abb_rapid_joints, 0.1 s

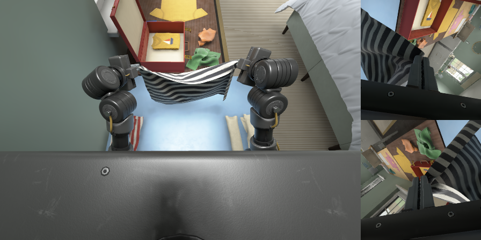R joints 14 6 -11 137 8 -98 -71, 532 -231 1192, 78 6 -62, -61 26 -75, 2. L joints 10 -7 -14 133 37 -88 -116, 537 171 1167, 80 -22 -56, 59 11 80, 2. Torso joints 945. Base. Head 0 66. Camera 109 -3 1617, 41 0 -91, 0 -100 0
T_ROB_R: MoveAbsJ [14.2,5.8,-10.6,136.6,8.2,-98.2,-71.1], vmax, fine, tool0;
T_ROB_R: g_MoveTo 1.6;
T_ROB_L: MoveAbsJ [10.0,-6.8,-13.6,133.0,37.5,-87.6,-116.1], vmax, fine, tool0;
T_ROB_L: g_MoveTo 1.9;
Set_torso [944.7];
Set_base [0.0,0.0,0.0];
Set_head [-0.1,66.1];

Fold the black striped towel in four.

T_ROB_R: MoveAbsJ [13.1,6.6,-9.9,136.6,11.1,-98.0,-83.6], vmax, fine, tool0;
T_ROB_R: g_MoveTo 1.2;
T_ROB_L: MoveAbsJ [12.2,-5.9,-11.2,135.0,39.0,-94.1,-123.7], vmax, fine, tool0;
T_ROB_L: g_MoveTo 0.4;
